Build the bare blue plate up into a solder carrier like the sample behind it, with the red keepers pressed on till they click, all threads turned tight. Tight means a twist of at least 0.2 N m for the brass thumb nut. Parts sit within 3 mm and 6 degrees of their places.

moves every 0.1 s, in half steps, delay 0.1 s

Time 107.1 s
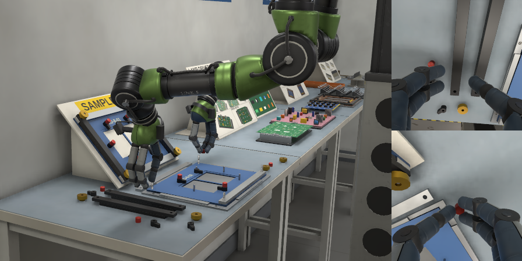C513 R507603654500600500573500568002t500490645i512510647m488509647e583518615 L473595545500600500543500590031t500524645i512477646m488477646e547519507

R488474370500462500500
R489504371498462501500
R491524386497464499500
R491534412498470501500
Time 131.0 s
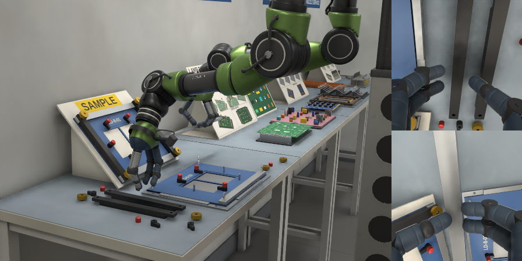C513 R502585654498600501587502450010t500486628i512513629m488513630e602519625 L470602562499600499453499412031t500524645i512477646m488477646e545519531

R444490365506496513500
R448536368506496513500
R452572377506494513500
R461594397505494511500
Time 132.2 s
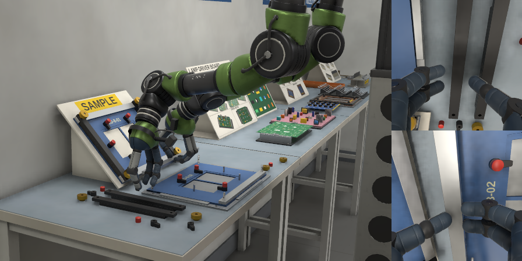C513 R486604615484598508588517456010t500486628i512513629m488513630e588518622 L469603562499600500453499412031t500524645i512477646m488477646e545519531

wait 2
R505498498
R509498496
R515500495
R515500495
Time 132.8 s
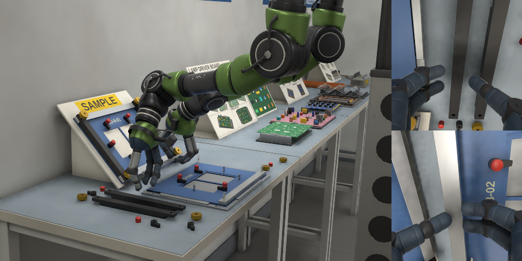C513 R486604615484598507588517456010t500486628i512513629m488513630e588518622 L469603562500600500453499412031t500524645i512477646m488477646e545519531

R515504495500498500500
R513506494
R511508495
R509510496
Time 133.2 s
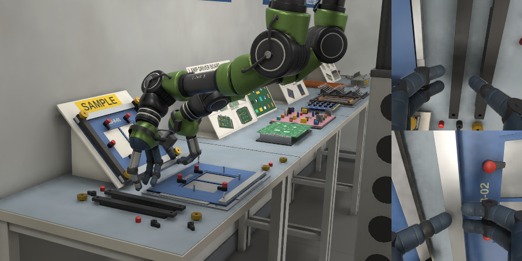C513 R488605614484598507588517456010t500486628i512513629m488513630e589518622 L470602562499600500453499412031t500524645i512477646m488477646e545519531

R505512498
R504512498
R502512499
R502512499
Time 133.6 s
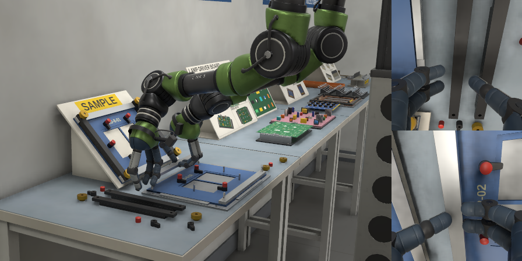C513 R489607614484598507588517456010t500486628i512513629m488513630e589518622 L470603562500600500453499412031t500524645i512477646m488477646e545519531

R503514501
R502514499
R503514501
R502512499498500501500
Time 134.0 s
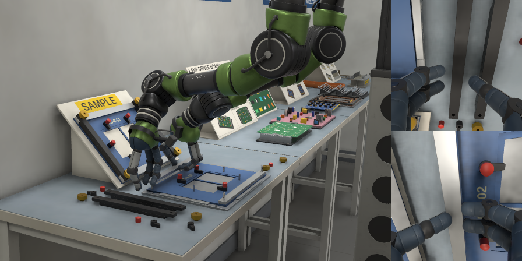C513 R489609614484598507588517456010t500486628i512513629m488513630e588518622 L469602562499600500453499412031t500524645i512477646m488477646e545519531

R502512499
R502512499
R502514499
R502512499
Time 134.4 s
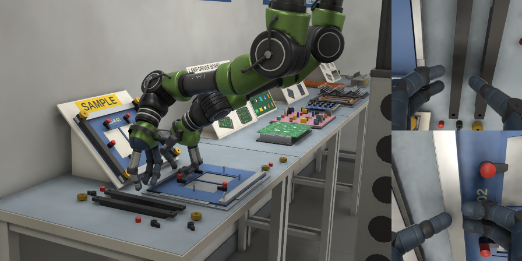C513 R489612614484599507588517456010t500486628i512513629m488513630e587518621 L469602562499600500453499412031t500524645i512477646m488477646e545519531

R503514501
R502510499
hold
hold
